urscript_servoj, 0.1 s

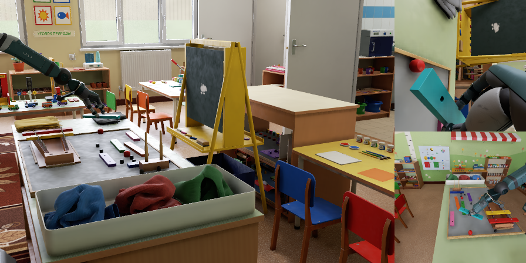R joints -95 33 92 6 -48, 12 696 123, 43 37 -83, -65 76 0, 15, tips 16 25 124, 15 65 125, 6 44 63. Torso joints 471. Base. Camera 1943 270 534, -88 41 -25, 43 90 0
servoj([-1.6497, 0.5694, 1.6081, 0.0999, -0.8366])
rq_move(215)
set_thumb([0.016, 0.025, 0.124])
set_index([0.015, 0.065, 0.125])
set_middle([0.006, 0.044, 0.063])
set_torso([0.471])
set_base([0.000, 0.000, 0.0000])

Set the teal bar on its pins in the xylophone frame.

servoj([-1.6496, 0.5659, 1.6057, 0.1062, -0.8365])
rq_move(254)
set_thumb([0.017, 0.043, 0.119])
set_index([0.018, 0.047, 0.119])
